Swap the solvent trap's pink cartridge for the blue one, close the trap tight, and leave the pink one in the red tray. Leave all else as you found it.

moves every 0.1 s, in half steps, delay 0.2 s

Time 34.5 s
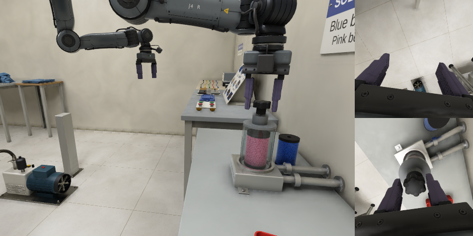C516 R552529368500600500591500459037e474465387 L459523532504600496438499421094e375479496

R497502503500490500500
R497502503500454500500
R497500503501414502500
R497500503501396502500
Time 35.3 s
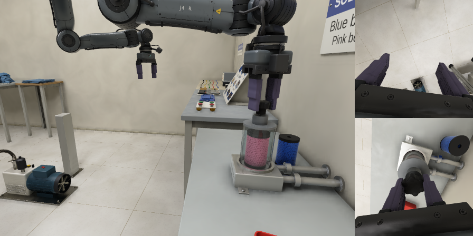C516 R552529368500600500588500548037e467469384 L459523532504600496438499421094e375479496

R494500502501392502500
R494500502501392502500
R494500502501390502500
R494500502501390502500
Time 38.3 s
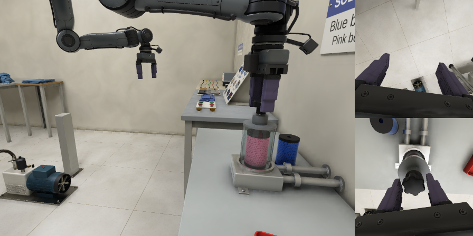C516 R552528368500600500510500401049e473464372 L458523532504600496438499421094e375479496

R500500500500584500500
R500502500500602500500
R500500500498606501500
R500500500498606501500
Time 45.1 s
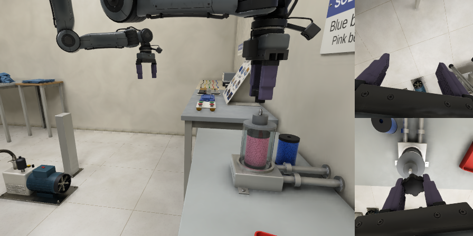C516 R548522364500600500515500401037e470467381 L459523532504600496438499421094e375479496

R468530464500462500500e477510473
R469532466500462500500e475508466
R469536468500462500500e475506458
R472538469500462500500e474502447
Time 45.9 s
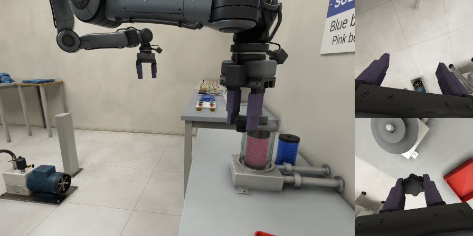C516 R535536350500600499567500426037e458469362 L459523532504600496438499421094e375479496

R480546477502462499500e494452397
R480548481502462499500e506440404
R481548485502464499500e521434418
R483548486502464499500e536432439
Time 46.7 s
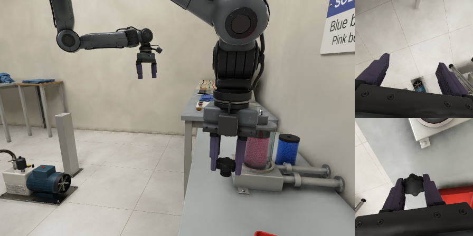C516 R527557341500600499596500473037e466447332 L458523532504600496438499421094e375479496

R492542494500470500500e545480518
R494542495500472500500e544492526
R495540497501474502500e538498535
R496534499498482501500e527506534
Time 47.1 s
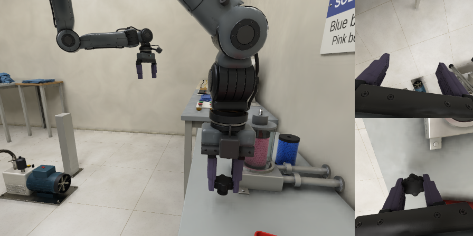C516 R525566340500600500600500495037e476442336 L459523532504600496438499421094e375479496

R498526501498490501500e514512527
R498516499e505510517
hold
hold
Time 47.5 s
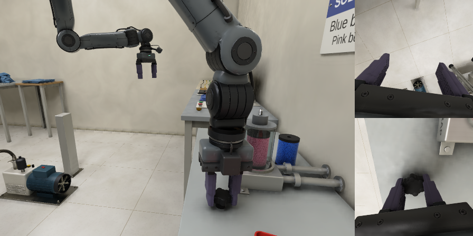C516 R525573340499600500600501507037e480444342 L458523532504600496438499421094e375479496

hold
R498504501500500500516
R498502501
hold
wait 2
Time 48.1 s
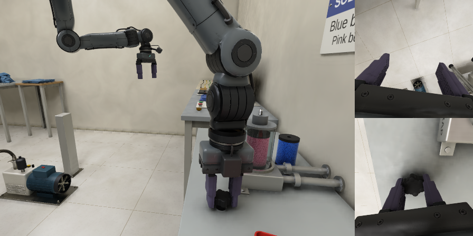C516 R525573340500600500600500507041e480444342 L458523532504600496438499421094e375479496

hold
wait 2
R500478500500500500509e506472477
R500456500500502500500e506450458
R503450497499516496500e499450454
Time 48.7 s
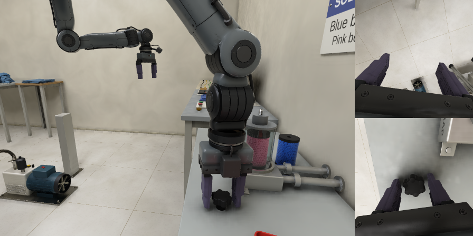C516 R525573340500600500600500507053e480442340 L458523532504600496438499421094e375479496

R502454501498530494500
R504456507500534494500
R509456510502536493500
R514456510502538493500
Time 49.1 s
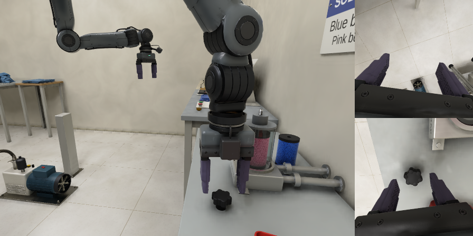C516 R526562340503600499600497492062e479432331 L458523532504600496438499421094e375479496

R514456512502536493500
R515456514502536493500
R515458516502536493500
R518460519502536493500
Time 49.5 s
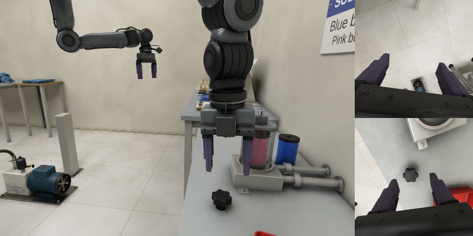C516 R529552343508600499593492465062e477425325 L458523532504600496438499421094e375479496

R518460519502538493500
R521462521503538491500
R521462521503536491500
R522464523506536492500
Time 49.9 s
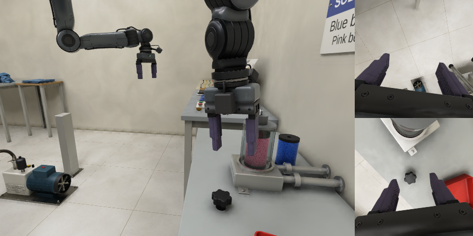C516 R532543347513599497579488440062e477421323 L459523532504600496438499421094e375479496

R524466524506536492500
R524466524506536492500
R525466526506536492500
R525468526506534492500
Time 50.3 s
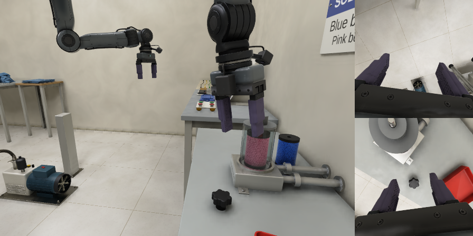C516 R537535352519598497558486420062e477418322 L458523532504600496438499421094e375479496

R528472529508534491500
R528474531508536491500
R528476531508536491500
R530482531508536491500
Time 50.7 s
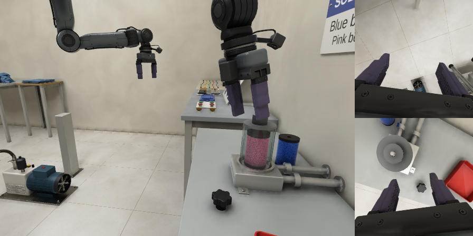C516 R543528358524597496534488407062e478418323 L458523532504600496438499421094e375479496

R531488532510534491500
R529502533510534491500
R525516528510534491500
R518528518508530493500
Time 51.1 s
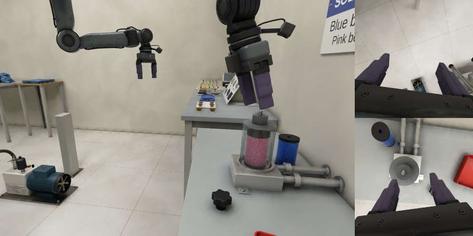C516 R550525365530595495507493400062e480422326 L459523532504600496438499421094e375479496

R509534508506526494500
R503536503505516494500
R500534500
R499522498
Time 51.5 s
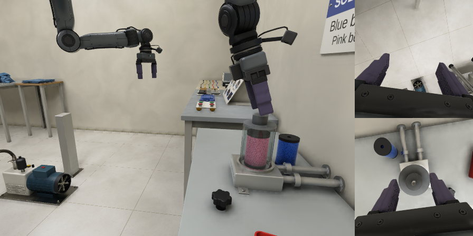C516 R553531368534594494485499401062e480428330 L458523532504600496438499421094e375479496

hold
hold
R500500500500500500460
R500502500500500500460
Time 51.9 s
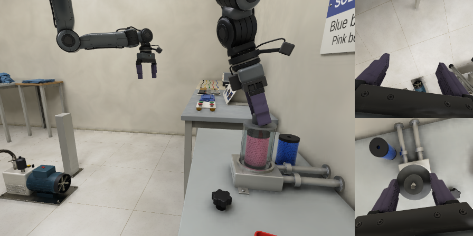C516 R553535368534594494484500401062e480430330 L458523532504600496438499421094e375479496

R501502502500500500460
hold
R500500500500500500460
R499500498500500500461
hold
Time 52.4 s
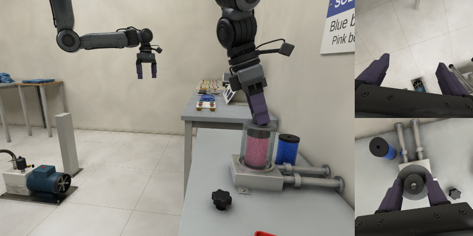C516 R553535368534594494484500401034e480430330 L458523532504600496438499421094e375479496

hold
hold
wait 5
R499476498
R499452498
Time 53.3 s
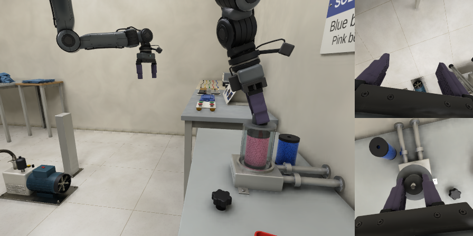C516 R553535368534594494484500401034e480430330 L458523532504600496438499421094e375479496

R502424499
R500406500
R502394499500498500500
R503392503501496502500
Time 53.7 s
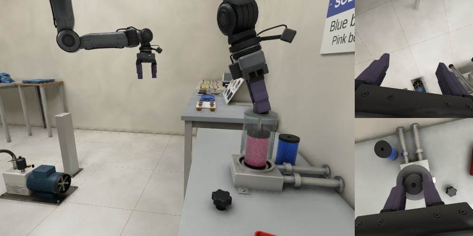C516 R553523368534594494484500401034e480422326 L458523532504600496438499421094e375479496

R499398511501494502500
R496408520500492500500
R493434531500492500500
R489462541500492500500
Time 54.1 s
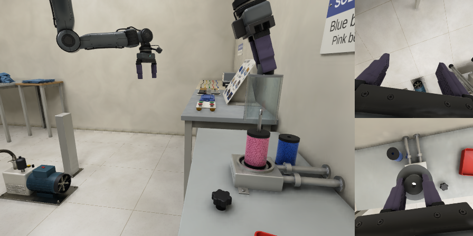C516 R553501369534594495488499401034e480412322 L459523532504600496438499421094e375479496

R483492555500492500500
R480518565501492502500
R478546573502490501500
R478566573502490499500
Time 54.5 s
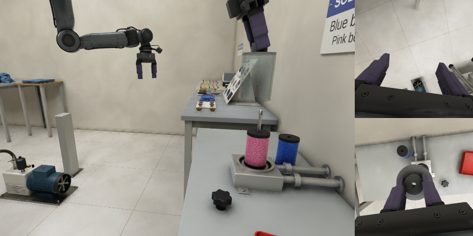C516 R550495379534594497494499400034e482416325 L458523532504600496438499421094e375479496

R479580567500488500500
R483586560500488500500
R486592550500488500500
R486598542500488500500
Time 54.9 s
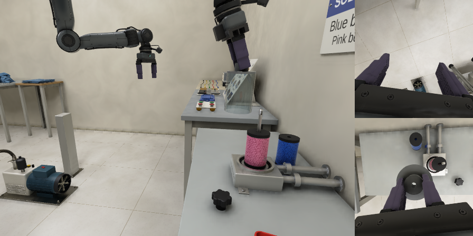C516 R545510395534594501502500400034e484428333 L458523532504600496438499421094e375479497

R489600533501488498500
R492598523501488498500
R497584511500492500500
R499566502500496500500
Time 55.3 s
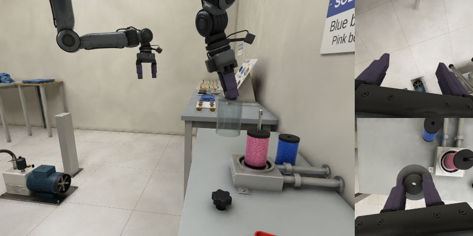C516 R542532403534594504511500401034e483438340 L458523532504600496438499421094e375479497

R500542500
R499526498
hold
R500502500500498500500
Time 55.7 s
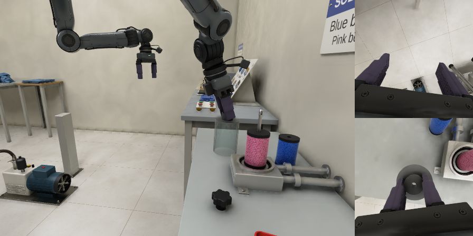C516 R542544404534594505514500401034e482443344 L458523532504600496438499421094e375479496

hold
hold
R500502500500500500516
R500500500
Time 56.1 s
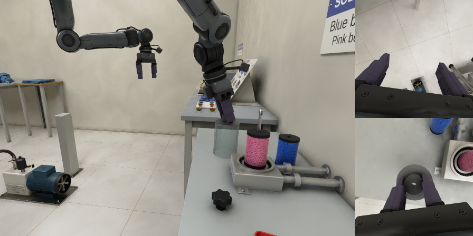C516 R542545404534594505515500401034e482443344 L458523532504600496438499421094e375479496

hold
hold
hold
hold
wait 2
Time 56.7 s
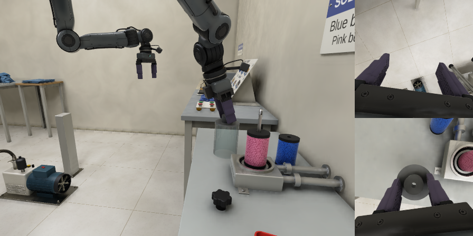C516 R542545404534594505515500401050e482443344 L458523532504600496438499421094e375479496

R500478500500502500512
R501456498
R507442481500506500500
R514438462500510500512
R519438438499514498500
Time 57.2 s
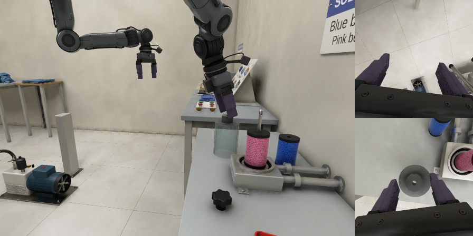C516 R543537403534594504512500401062e483439340 L458523532504600496438499421094e375479496

R525442417499518498500
R527458404500518500500
R529476403500518500500
R526500415499516498500
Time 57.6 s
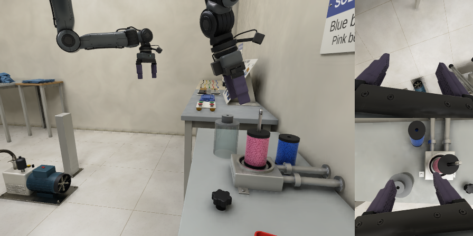C516 R548525386535594500500500400074e481429331 L459523532504600496438499421094e375479496

R521520431499514498500
R513544448499512498500
R510562464499512498500
R503576482499508498500
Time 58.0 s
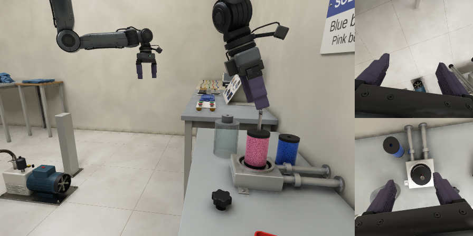C516 R553529370536593496489500401074e479427328 L459523532504600496438499421094e375479496

R501578496499504498500
R500564500
R501542502
R500520500
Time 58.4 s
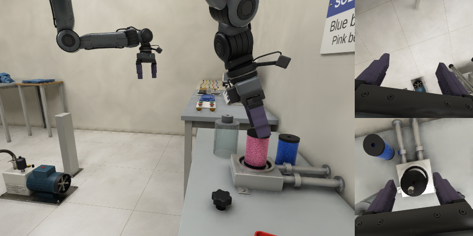C516 R553545368537593494485499401074e479436333 L458523532504600496438499421094e375479496

R500506500
hold
R501500502500500500474
hold
R500502500
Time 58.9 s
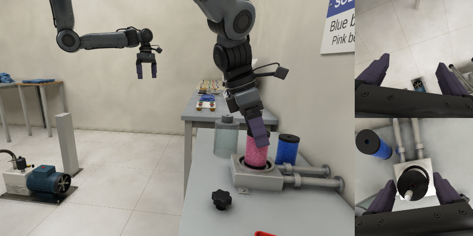C516 R553548368537593494485499401074e479437335 L458523532504600496438499421094e375479496

hold
hold
hold
hold
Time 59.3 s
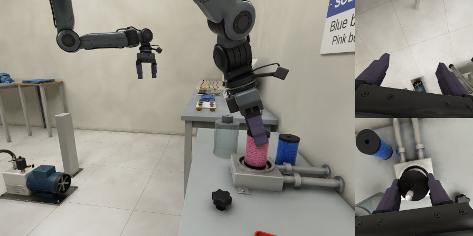C516 R553548368537593494485499401052e479437335 L459523532504600496438499421094e375479496

R498500501502500499495
hold
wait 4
R500478500501500502490
R500452500
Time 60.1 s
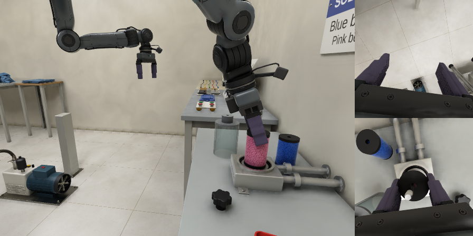C516 R553548368537593494485500401052e479437335 L459523532504600496438499421094e375479496

R501424498
R502404499
R502394499
R502392499
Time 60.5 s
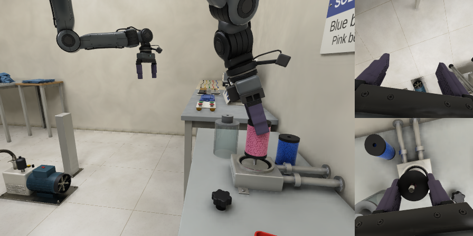C516 R553536368537593494485500401052e479429329 L458523532504600496438499421094e375479496

R502400499
R501414498
R500438494500502500500
R499462482500506500500
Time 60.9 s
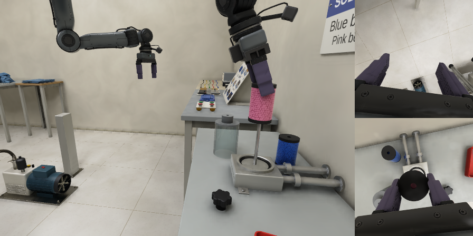C516 R553513368537593494485500401052e479417323 L458523532504600496438499421094e375479496

R495486457500510500500
R492504433500512500500
R488520412501516502500
R487530402501518502500
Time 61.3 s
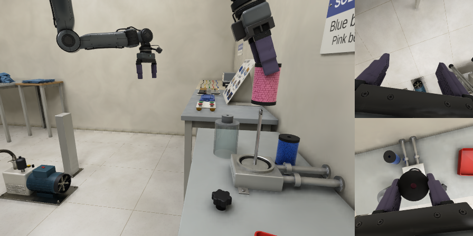C516 R552507361536593492479500402052e476411319 L458523532504600496438499421094e375479496

R488538397500518500500
R488540397500520500500
R486542400498520501500
R487544402498520499500
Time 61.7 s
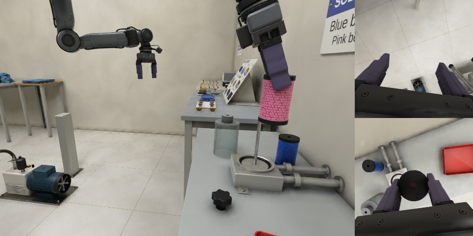C516 R550514340534593488467500406052e473406316 L458523532504600496438499421094e375479496

R485546402499520498500
R485548404500518500500
R487550403498518501500
R489552407498520499500
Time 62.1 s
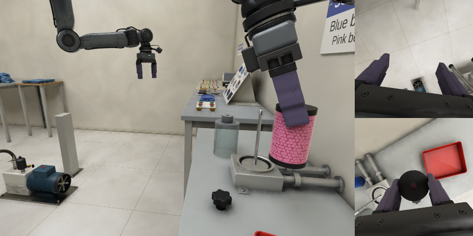C516 R547525318532593483453500412052e472409316 L458523532504600496438499421094e375479496

R487554410499520498500
R488554418499518498500
R490546440498514499500
R493536464498510499500
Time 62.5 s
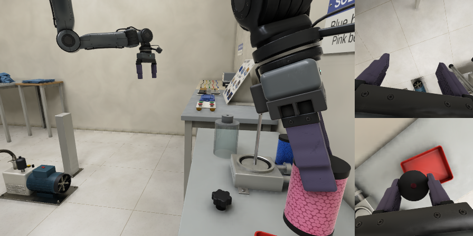C516 R544536298529593478440500420052e471419318 L458523532504600496438499421094e375479496

R499518484
R501504496
hold
hold
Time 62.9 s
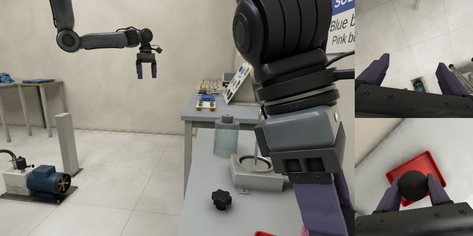C516 R543543291529593475436500423052e472425321 L458523532504600496438499421094e375479496

R502520501
R502540501
R501554504
R500552500500500500500
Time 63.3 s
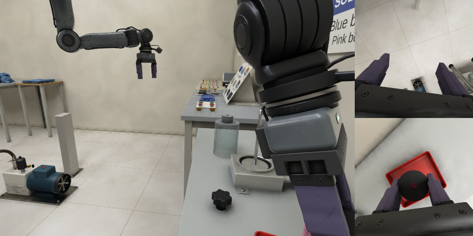C516 R543546290529593476436500423052e472429324 L459523532504600496438499421094e375479496

R500540500
R502526499
hold
R500502500
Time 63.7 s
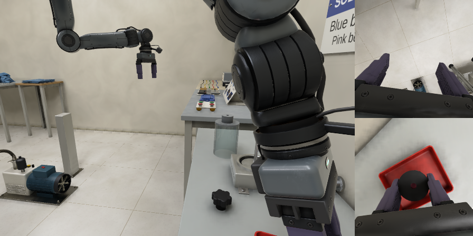C516 R543556291529593476436500423052e475440333 L458523532504600496438499421094e375479496

hold
hold
R500500500500500500516
hold
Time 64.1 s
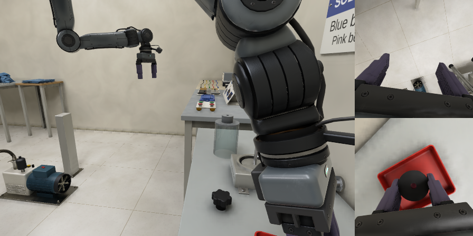C516 R543557291529593476436500423052e475440334 L458523532504600496438499421094e375479496

hold
hold
hold
hold
hold
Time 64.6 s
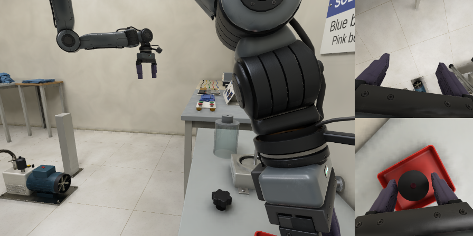C516 R543557291529593476436500423068e475440334 L458523532504600496438499421094e375479496

hold
R499478498500500500510
R500458500
R506448505500498500500
R511450522502494499520
R518454547501490498500
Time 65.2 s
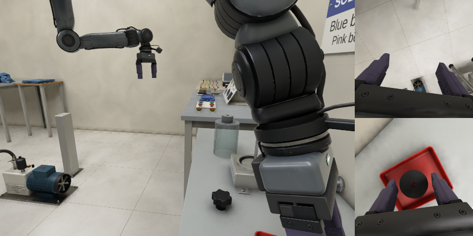C516 R543551291529593475436500423068e473432326 L458523532504600496438499421094e375479496

R529456567499488498500
R536462585499488498500
R541468594499486498500
R540474599499486498500
